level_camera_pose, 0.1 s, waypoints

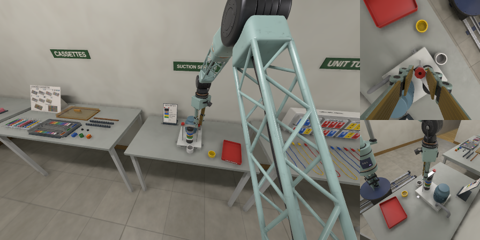R 151 587 777, 0 100 0, -79 0 -61, 38. Camera 834, 0 58 81, 100 0 0
R538647444500600500421500439038

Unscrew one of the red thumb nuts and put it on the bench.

R538647444500600500421500439016
